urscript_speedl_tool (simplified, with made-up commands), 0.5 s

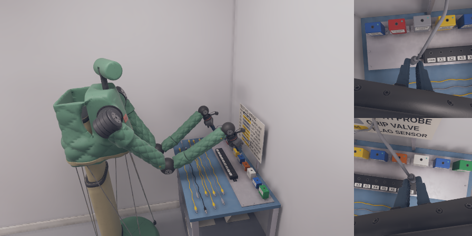R 369 899 1333, 41 90 12, 45 -9 -89, 14. L 255 937 1721, 44 90 5, -15 12 -98, 13. Base. Camera 1135, -3 42 91, 100 7 0

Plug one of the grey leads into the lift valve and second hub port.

right: speedl(in_tool([0.134, -0.189, 0.145, 0.34, 0.29, -0.30]), a=5)
right: rq_move(255)
left: speedl(in_tool([0.041, 0.207, 0.094, -0.20, 0.30, -0.03]), a=5)
left: rq_move(255)
set_base([0.000, 0.000, 0.000])
